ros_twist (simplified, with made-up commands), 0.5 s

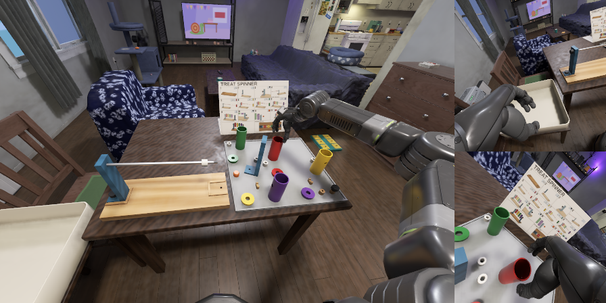R 586 -486 157, 0 0 -100, 99 -13 0, 68, tips 15 5 125, 24 88 125, 7 88 125, -10 40 66, -22 39 59. L 312 524 275, 0 -35 -94, -100 -1 0, 26, tips 15 -26 124, 24 -67 126, 6 -67 126, -10 -41 66, -21 -39 60. Base. Head -21 37. Camera 119 -32 581, 69 -29 -67, -36 -93 3

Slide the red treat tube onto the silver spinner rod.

right_twist: {linear: {x: 0.000, y: 0.000, z: 0.000}, angular: {x: 0.00, y: 0.00, z: 0.00}}
right_gripper: {position: 0.067}
right_thumb: {thumb_x: 0.000, thumb_y: 0.000, thumb_z: 0.000}
right_index: {index_x: 0.000, index_y: 0.000, index_z: 0.000}
right_middle: {middle_x: 0.000, middle_y: 0.000, middle_z: 0.000}
right_ring: {ring_x: 0.000, ring_y: 0.000, ring_z: 0.000}
right_little: {little_x: 0.000, little_y: 0.000, little_z: 0.000}
left_twist: {linear: {x: 0.000, y: 0.000, z: 0.000}, angular: {x: 0.00, y: 0.00, z: 0.00}}
left_gripper: {position: 0.026}
left_thumb: {thumb_x: 0.000, thumb_y: 0.000, thumb_z: 0.000}
left_index: {index_x: 0.000, index_y: 0.000, index_z: 0.000}
left_middle: {middle_x: 0.000, middle_y: 0.000, middle_z: 0.000}
left_ring: {ring_x: 0.000, ring_y: 0.000, ring_z: 0.000}
left_little: {little_x: 0.000, little_y: 0.000, little_z: 0.000}
cmd_vel: {linear: {x: 0.000, y: 0.000}, angular: {z: 0.000}}
head: {pan: 0.00, tilt: 0.00}
